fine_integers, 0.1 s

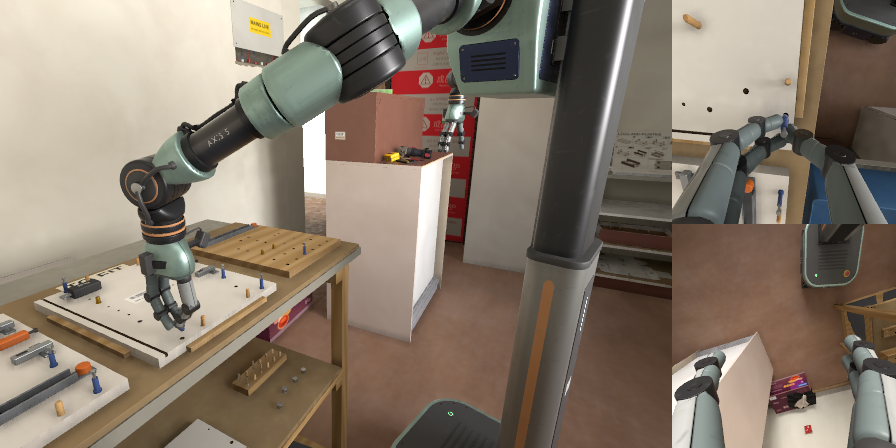R 350 -379 280, 0 0 -100, 0 100 0, 126, tips 0 -75 146, 12 74 147, -12 74 147. L 296 689 73, 10 -3 -99, -96 -26 -9, 0, tips 0 7 146, 12 -9 146, -12 -4 145. Base. Camera -255 897 393, 65 -70 -29, -73 -68 0
35046,-37937,28017,3,-31395,-3,12610,0,-7491,14558,1152,7364,14673,-1151,7364,14674,29581,68880,7251,-24552,18908,-1572,0,0,675,14553,1152,-939,14625,-1151,-361,14548,0,0,0

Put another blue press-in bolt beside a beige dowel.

35078,-37936,28005,0,-31395,-24,12610,0,-7487,14559,1151,7360,14675,-1151,7360,14675,29636,68952,7035,-24680,19018,-598,58,0,389,14448,1152,-442,14459,-1151,-285,14506,2,-3,0
